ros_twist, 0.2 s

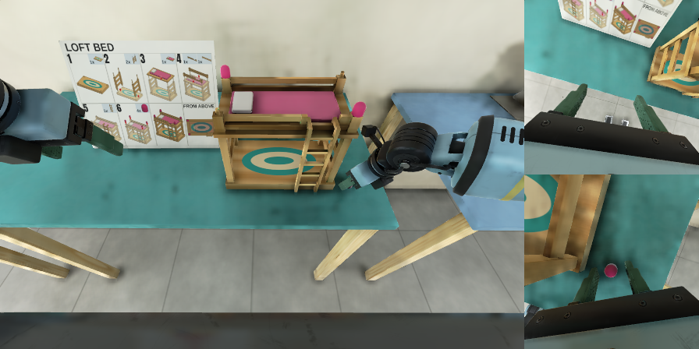R 542 -249 21, 29 15 -95, 49 -87 1, 47. L 430 277 267, 42 3 -91, 7 -100 0, 84. Base. Head 0 53. Camera 201 0 506, 60 0 -80, 0 -100 0

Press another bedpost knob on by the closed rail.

right_twist: {linear: {x: -0.001, y: 0.004, z: -0.007}, angular: {x: 0.00, y: 0.00, z: 0.00}}
right_gripper: {position: 0.047}
left_twist: {linear: {x: 0.000, y: 0.000, z: 0.000}, angular: {x: 0.00, y: 0.00, z: 0.00}}
left_gripper: {position: 0.084}
cmd_vel: {linear: {x: 0.000, y: 0.000}, angular: {z: 0.00}}
head: {pan: 0.00, tilt: 0.00}
